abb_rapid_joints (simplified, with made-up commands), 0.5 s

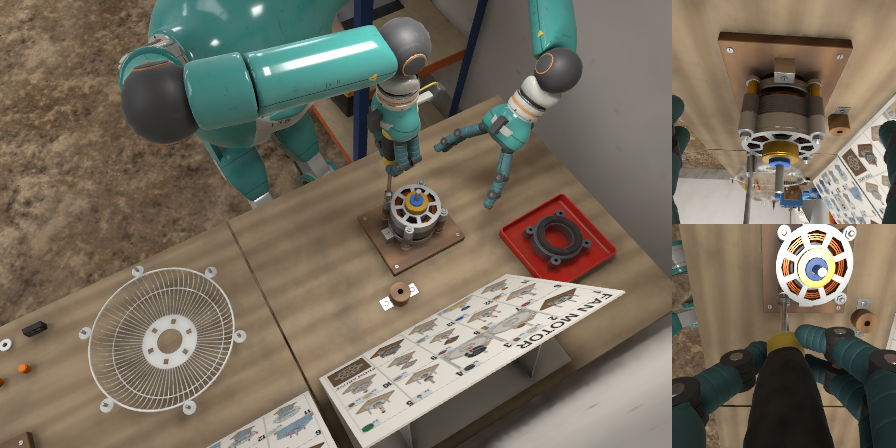R joints 152 51 -99 97 126 -84 81, 453 -34 245, 0 0 -100, 98 -19 0, 15, tips 0 -17 145, 12 15 145, -12 16 146. L joints 119 70 -90 92 -45 65 23, 527 108 133, -13 -56 -82, 97 -24 1, 126, tips 0 75 146, 12 -74 147, -12 -74 147. Torso joints 387. Base. Camera 762 -419 930, -36 30 -88, 68 73 -3
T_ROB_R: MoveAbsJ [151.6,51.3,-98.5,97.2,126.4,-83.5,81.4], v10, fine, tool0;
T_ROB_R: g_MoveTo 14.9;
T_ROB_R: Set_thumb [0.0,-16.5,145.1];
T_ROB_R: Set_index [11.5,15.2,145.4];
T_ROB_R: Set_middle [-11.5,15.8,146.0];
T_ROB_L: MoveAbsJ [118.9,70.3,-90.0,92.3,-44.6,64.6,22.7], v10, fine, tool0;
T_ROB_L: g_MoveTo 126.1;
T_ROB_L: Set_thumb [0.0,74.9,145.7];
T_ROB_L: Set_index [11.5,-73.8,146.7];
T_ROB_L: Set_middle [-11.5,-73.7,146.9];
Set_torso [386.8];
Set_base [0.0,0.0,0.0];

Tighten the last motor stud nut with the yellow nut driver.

T_ROB_R: MoveAbsJ [160.7,48.9,-110.7,97.5,134.2,-77.0,143.0], v100, fine, tool0;
T_ROB_R: g_MoveTo 0.5;
T_ROB_R: Set_thumb [0.0,4.5,135.1];
T_ROB_R: Set_index [11.5,-2.9,137.4];
T_ROB_R: Set_middle [-11.5,-2.1,138.0];
T_ROB_L: MoveAbsJ [119.0,70.4,-90.0,92.3,-44.6,64.7,22.8], v10, fine, tool0;
T_ROB_L: Set_thumb [0.0,75.6,145.8];
T_ROB_L: Set_index [11.5,-72.8,146.4];
T_ROB_L: Set_middle [-11.5,-72.9,146.5];
Set_base [0.0,-0.1,0.0];
